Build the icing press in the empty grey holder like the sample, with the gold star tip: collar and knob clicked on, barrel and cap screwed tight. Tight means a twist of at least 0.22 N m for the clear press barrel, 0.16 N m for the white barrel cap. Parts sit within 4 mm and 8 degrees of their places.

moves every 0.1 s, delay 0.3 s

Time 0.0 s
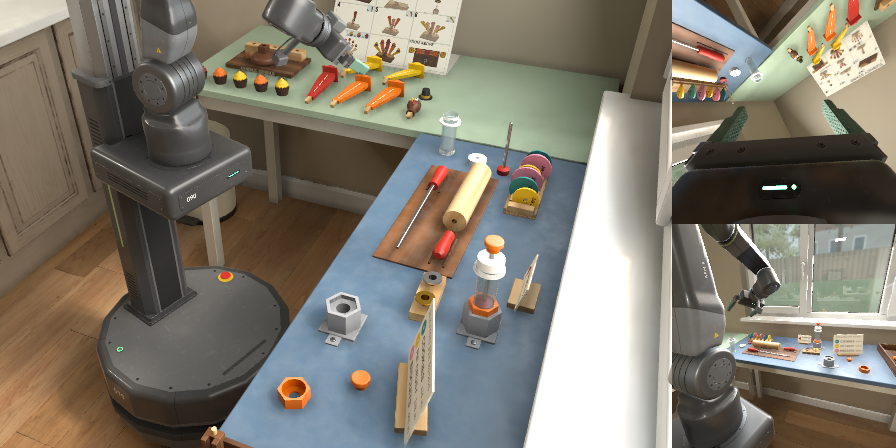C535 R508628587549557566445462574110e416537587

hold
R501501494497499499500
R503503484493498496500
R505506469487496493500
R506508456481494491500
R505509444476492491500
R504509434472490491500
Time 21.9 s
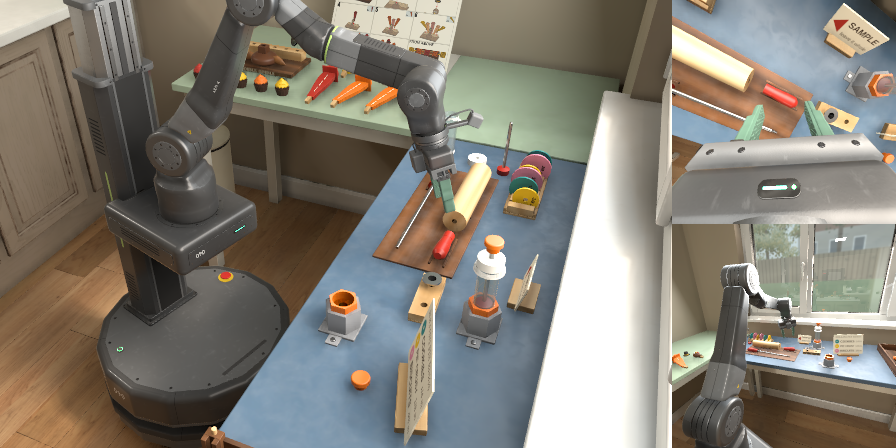C535 R557680524526596491518486403058e464592571

R518491552499479503500
R516492552499479504500
R514492552499479504500
R511492552498480503500
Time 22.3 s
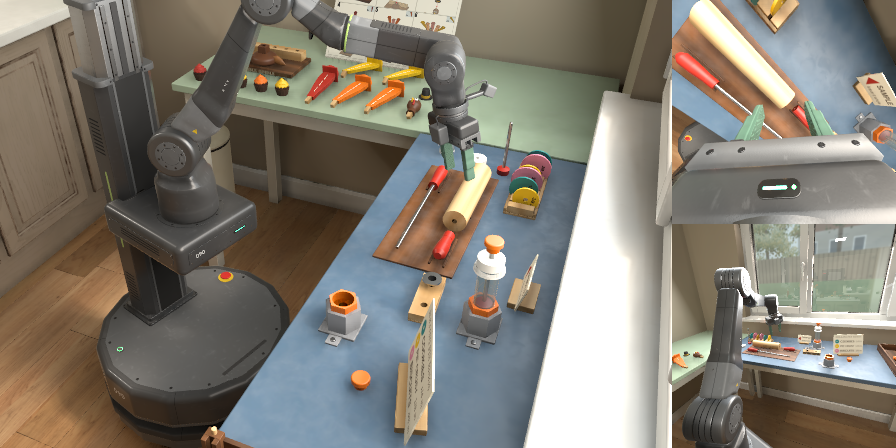C535 R566676546522598496548485414058e469594579

R509492551498480503500
R507494551499480504500
R506495550499480504500
R504495550499480503500
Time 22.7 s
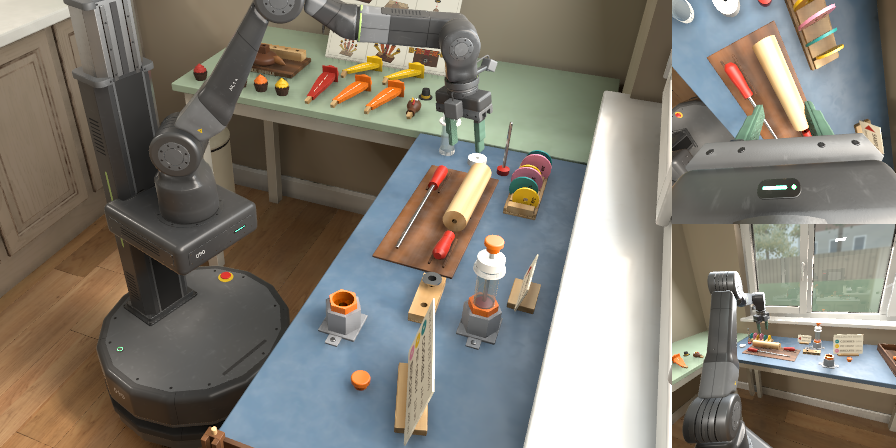C535 R573673568517599499572487432058e473597587

R502495550499481503500
R500496549499481503500
R499497548499481503500
R497499546499481503500
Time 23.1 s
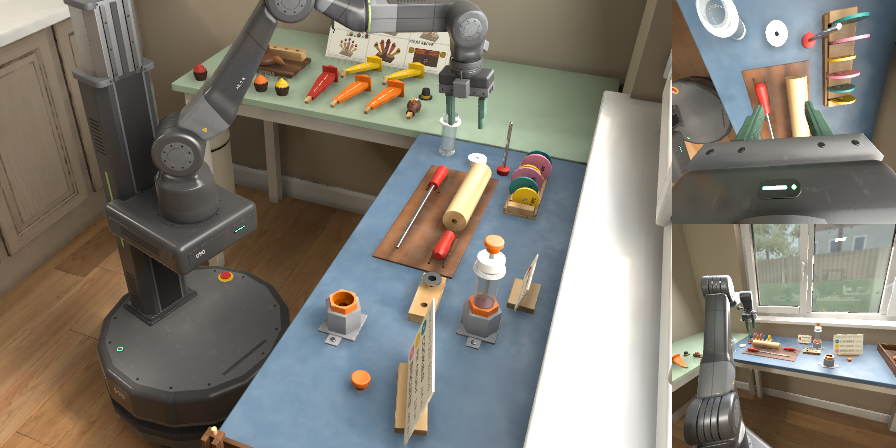C535 R576671590511599501590490457058e477599595

R496500545499481504500
R495503543499481504500
R494508540499482503500
R494513529499485503500
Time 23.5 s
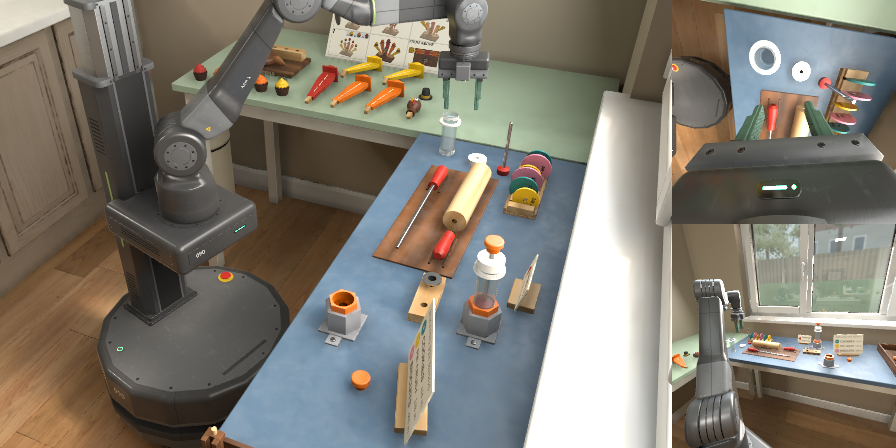C535 R575670610506600501599494484058e479603604

R496515516500489502500
R498510506500495501500
hold
R499499500500500500500
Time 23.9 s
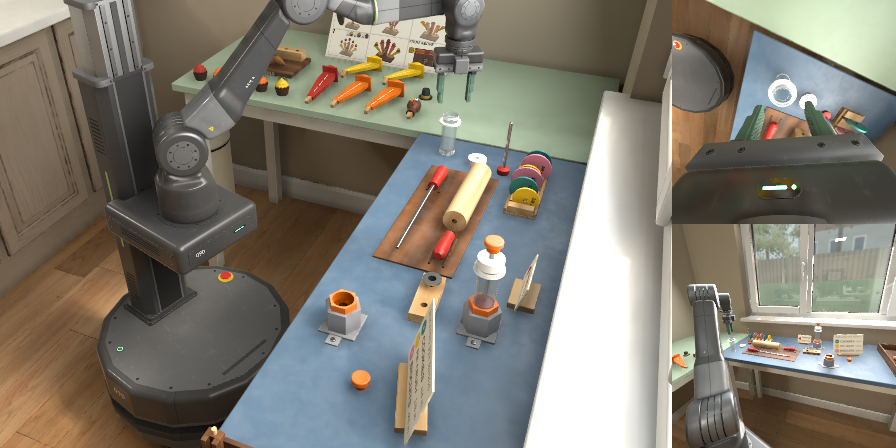C535 R574675625500600500600499508058e482606612

hold
R499501499
R498507498
R498514497
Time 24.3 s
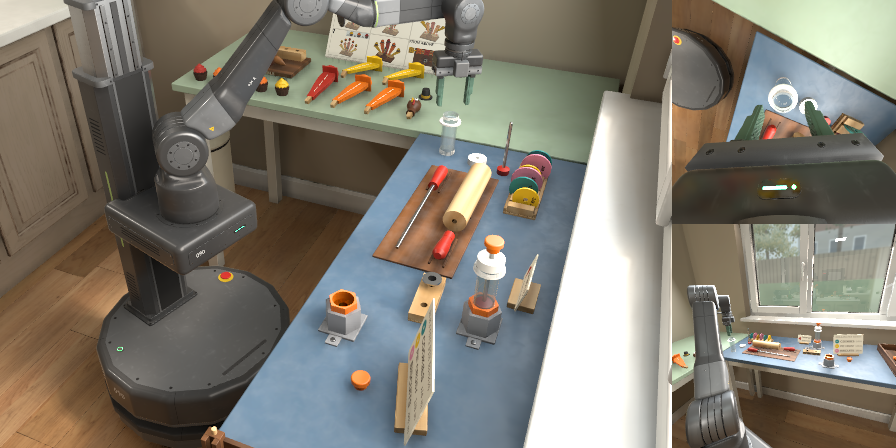C535 R574677626500600500599500511058e482607613

R498518498
R498518499500500500474
R498513499
R499507499
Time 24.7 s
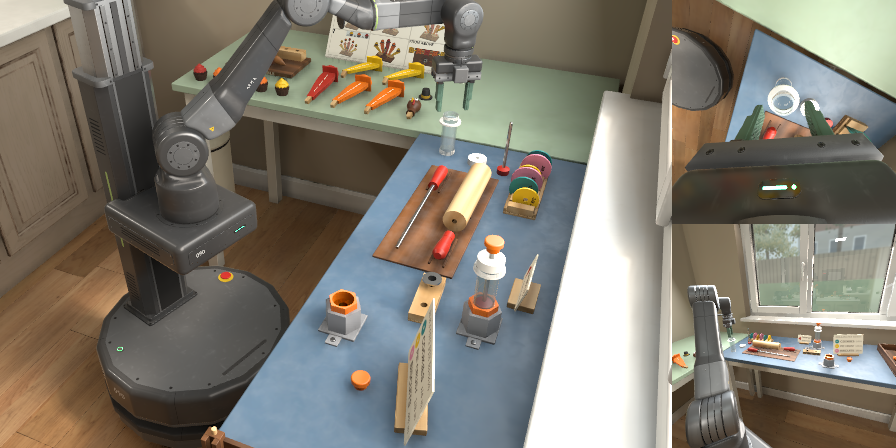C535 R574681625500600500599500511058e483607613

hold
hold
hold
R499500500500500500493
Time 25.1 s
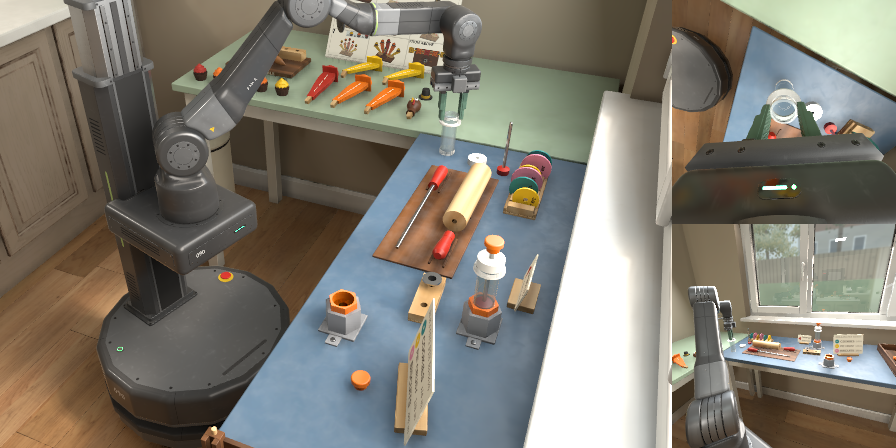C535 R573686625500600500599500511037e483608613

R499500500500500500504
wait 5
R500487496500497500500
R501475488500494500500
R502467471500493499500
R503468455500493500500
R503472444500494500500
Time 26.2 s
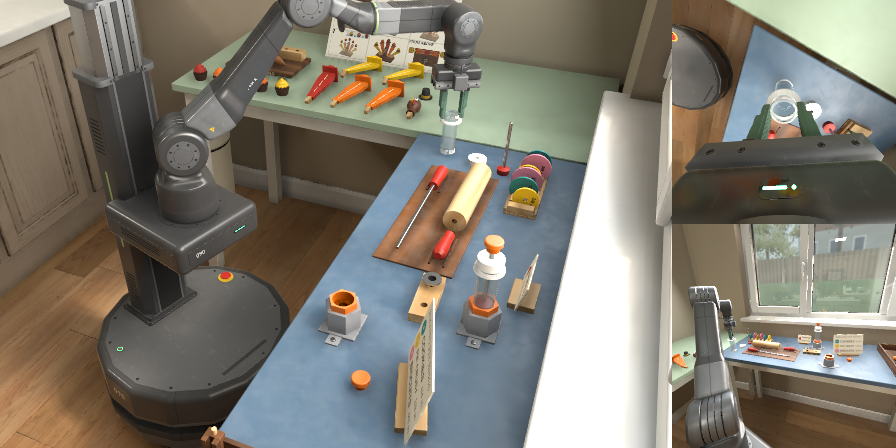C535 R574683624500600500599500514037e484608613

R501478439500495500500
R498482436500496500500
R496484435500496500500
R493486435500497500500
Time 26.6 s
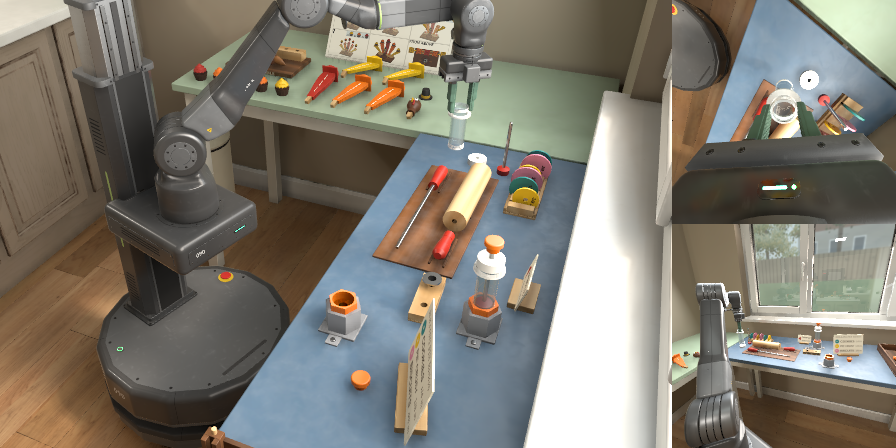C535 R575671604500600500597500524037e483605605

R491487435499497500500
R488489436
R485490436500498500500
R482491437500498500500
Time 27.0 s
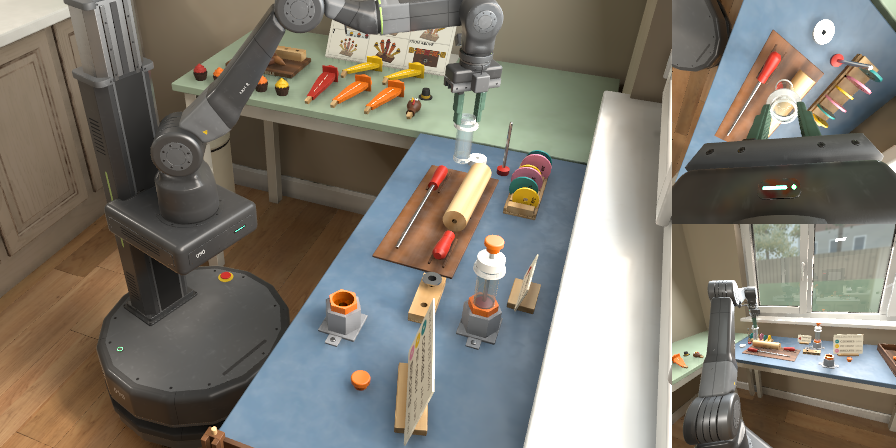C535 R573665577500600501596500529037e482604592

R479491437500498499500
R476492439
R474492439499499500500
R472494441499498501500
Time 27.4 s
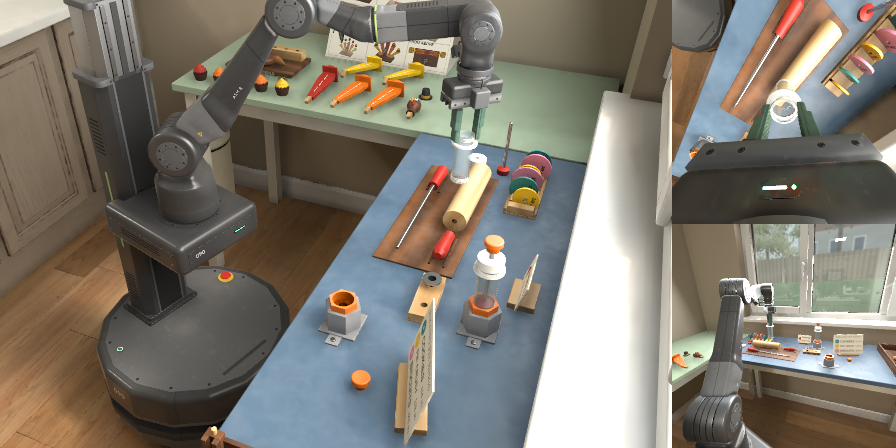C535 R567661550500600501595500532037e480602581

R470494443
R467494445500499500500
R465495447500498500500
R464496450500498500500
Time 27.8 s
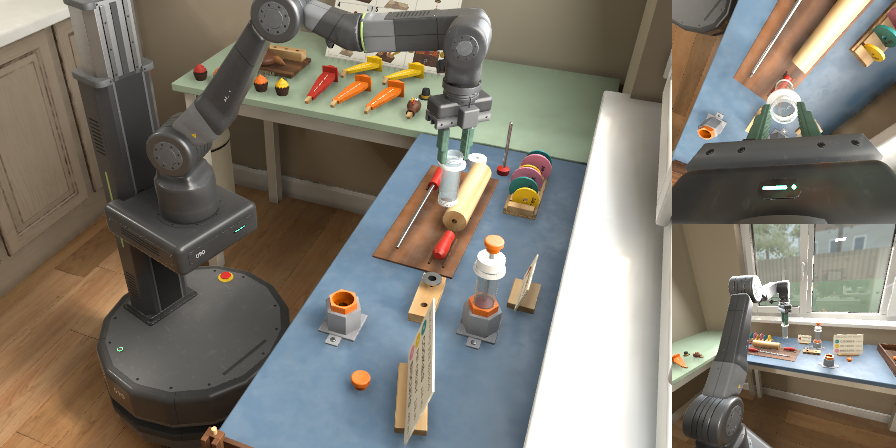C535 R556658524500600500594500534037e475600570

R463497453499498500500
R462498455499498500500
R461499457500497500500
R461501460500497500500
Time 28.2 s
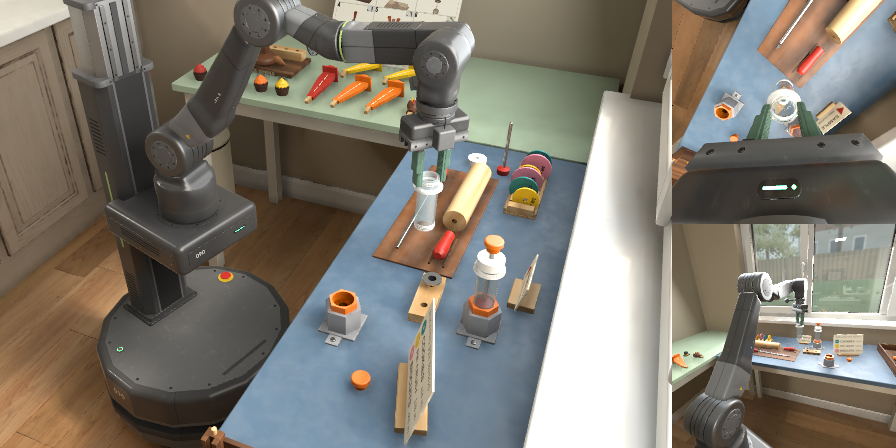C535 R541657502500600501593500536037e469599560

R461502463500497500500
R461505466499496500500
R461508468499496500500
R463513472500495501500
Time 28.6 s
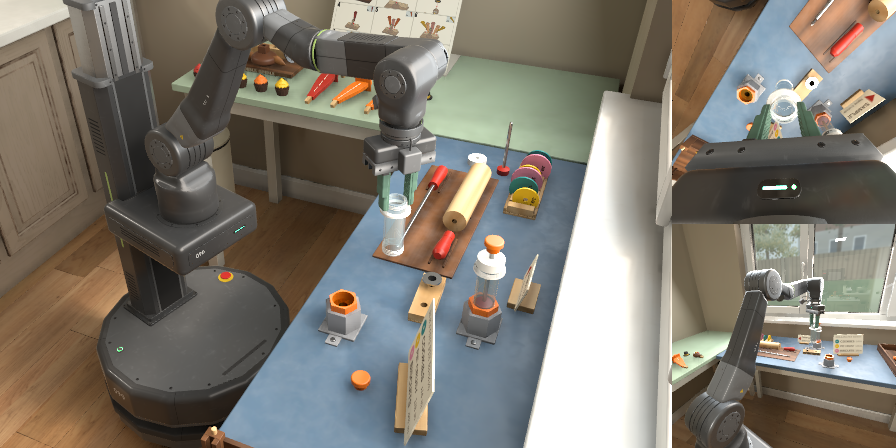C535 R525657484500600501592500540037e462597552

R468518477500494501500
R478522486500493500500
R488520494500494500500
R496513498
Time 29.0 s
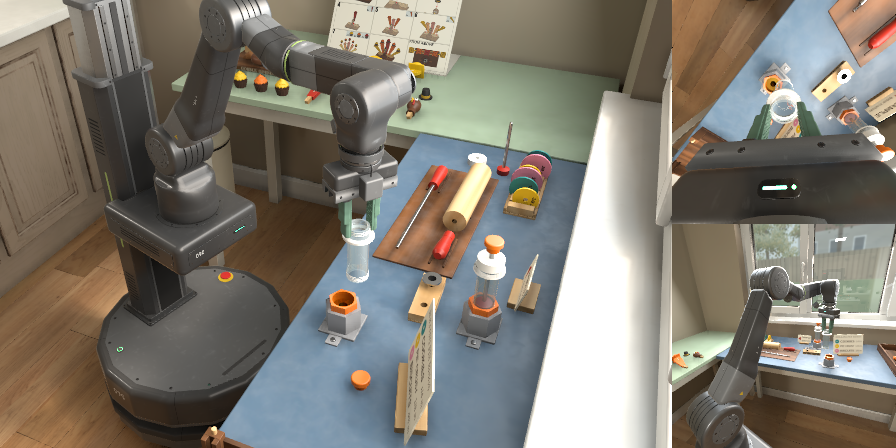C535 R509662471500600501589500546037e456596546

R499504500499499500500
hold
hold
hold
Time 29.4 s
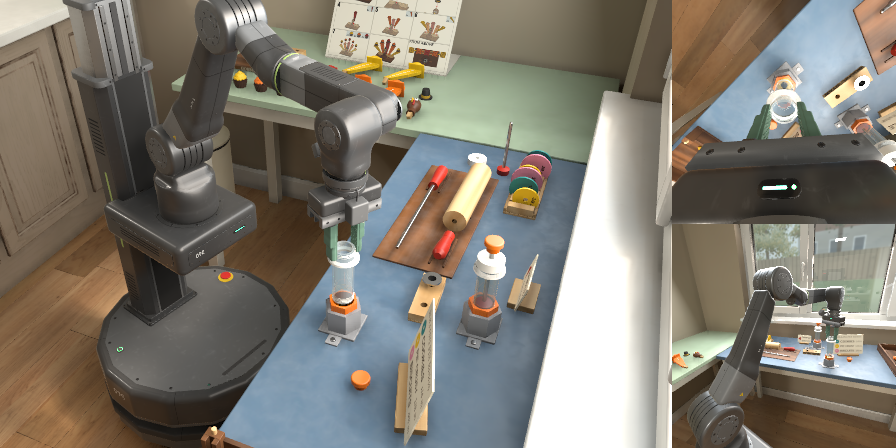C535 R504669468499600501585500552037e454597544

hold
R500500501
hold
R500499502
hold
R500499501
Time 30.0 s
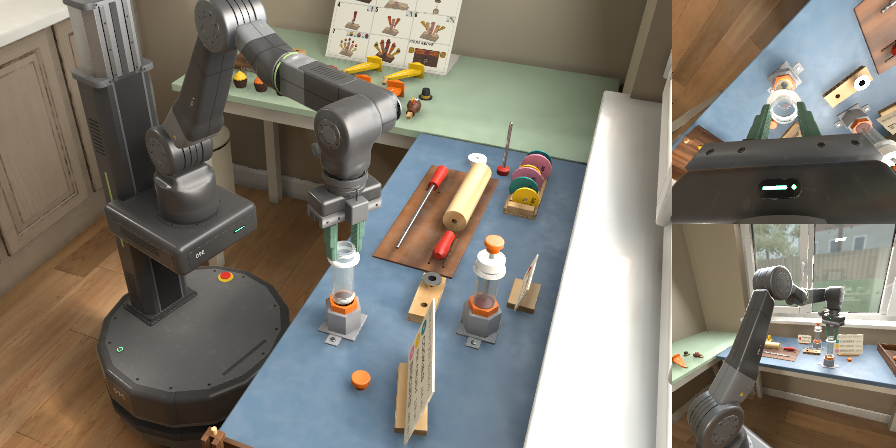C535 R504669468500600500585500552037e454597544

hold
R499500501
R499502501
R499504501
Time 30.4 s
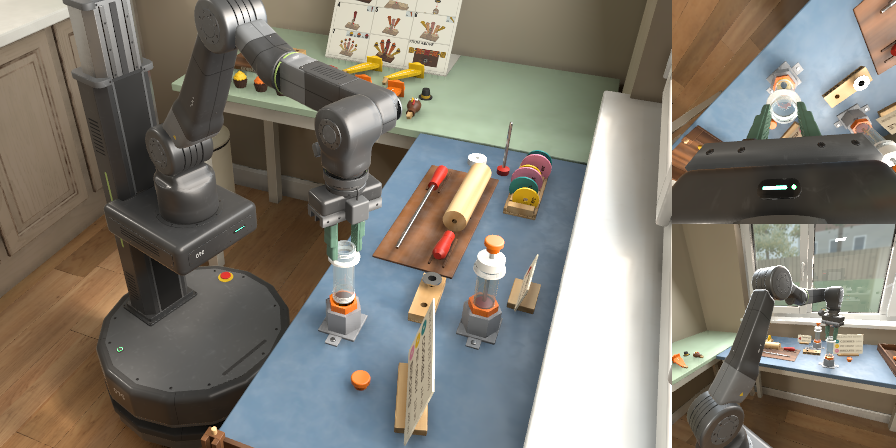C535 R505669468500600500585500552037e454596544

R499504501
R499502501
hold
hold
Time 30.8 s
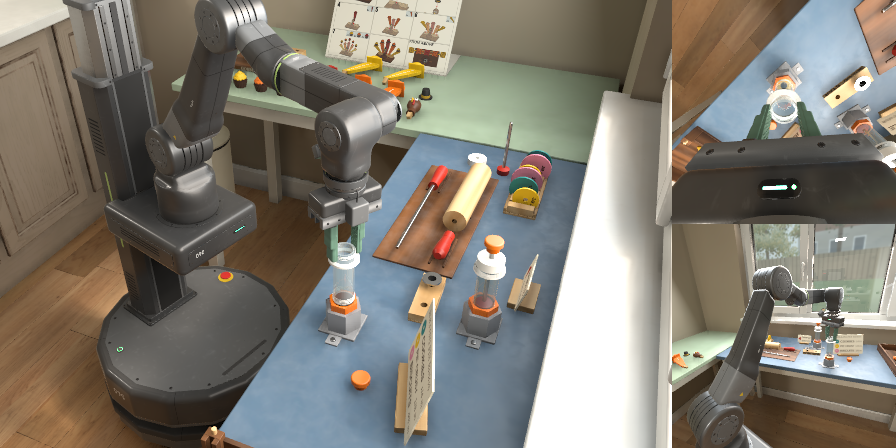C535 R504670468500600500585500552037e454597544

R500499501500500500509
hold
R500500501
R499500501
R499501501
R499501501
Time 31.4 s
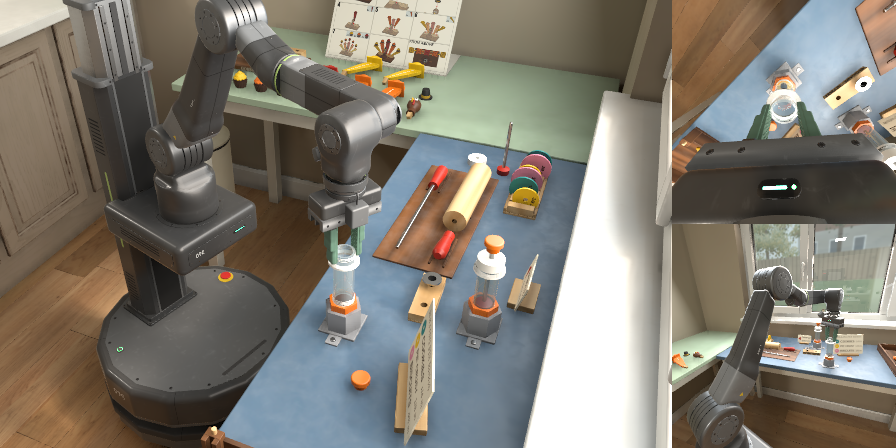C535 R504671468500600500585500552037e454597544

R500501501500500500509
R500501501
R500501501
hold
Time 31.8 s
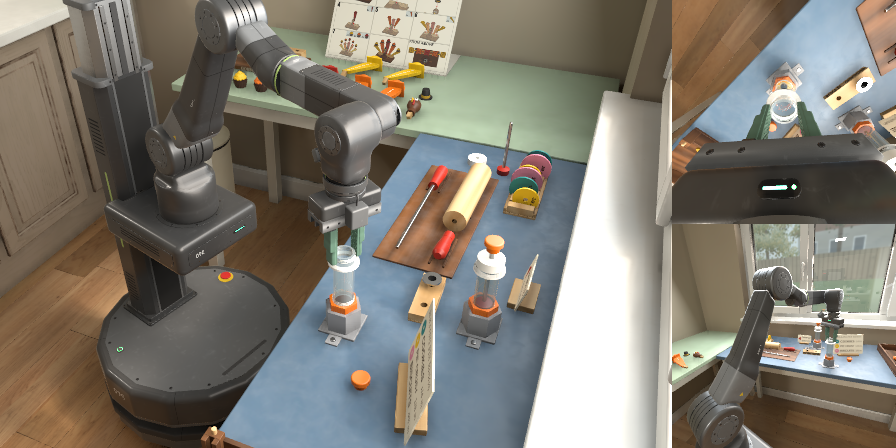C535 R504672468500600500585500552038e454597544

hold
R500501501500500500492
R500501501500501499500
R500501501500502499500
R500501501500503500504
R500502501500509500500
R500503501500518500500
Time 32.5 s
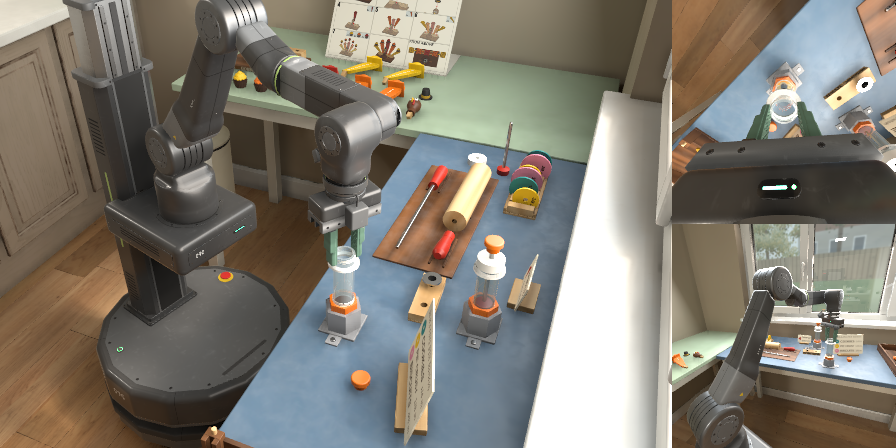C535 R504672468500600500585500552037e454597544

R500504501500534500500
R500504501500548500500
R500504501500555500500
R500504501500556500500
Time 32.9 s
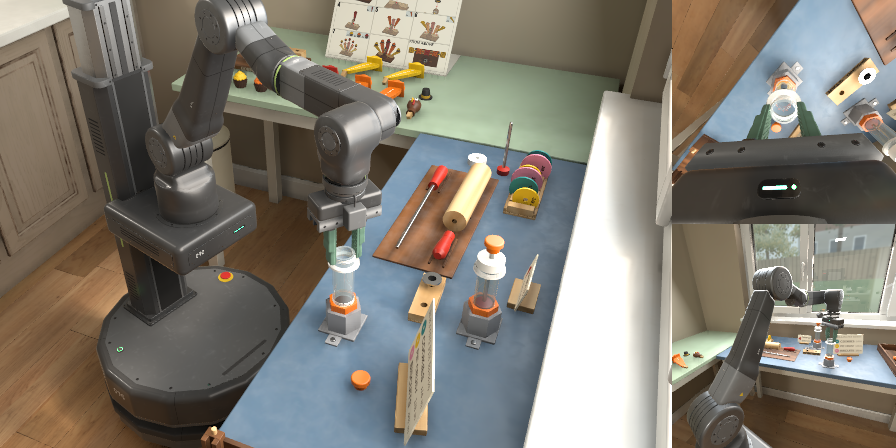C535 R504672468500600500592500540037e454597544

R500504501500556500500
R500504501500557500500
R500504501500557500500
R500504501499556500500
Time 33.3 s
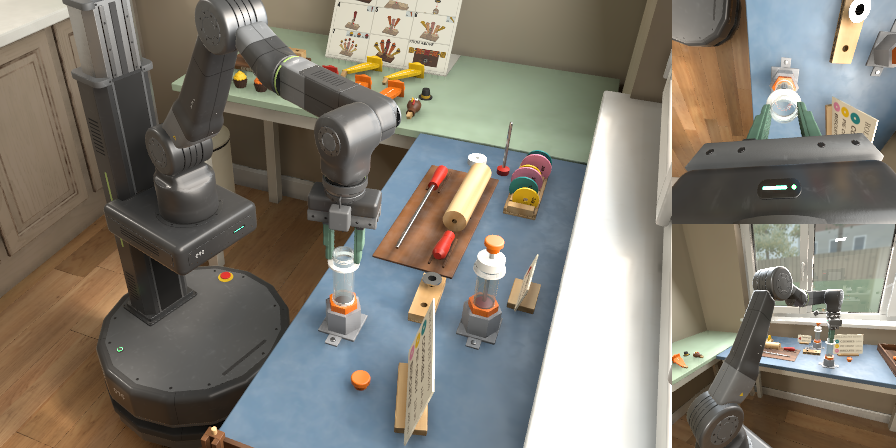C535 R504672468500600500594500467037e454597544

R500504501499556500500
R500504500500557500500
R500504500500557500500
R500504501499556500500
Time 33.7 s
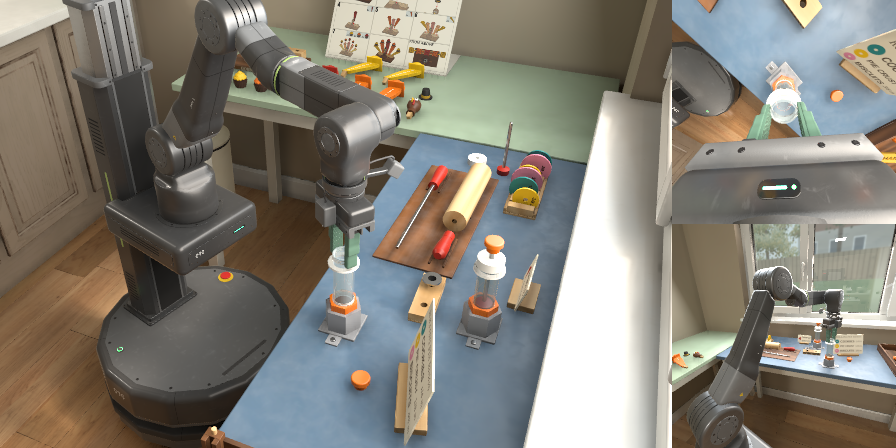C535 R504672468500600500540500409037e454597544

R500504501499556500500
R500504500500557500500
R500504500500557500500
R499504501499557500500
